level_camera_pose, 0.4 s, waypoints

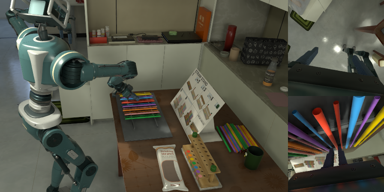R -3 953 1532, 75 65 15, -19 -1 98, 14. L -518 670 1821, 0 100 0, 66 0 -75, 110. Base. Camera 1766, 2 52 85, 100 -4 0
R499738633575565515481499598014 L371668705500600500566500425110 B500500500

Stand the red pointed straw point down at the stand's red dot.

R499744633575564514481501598014
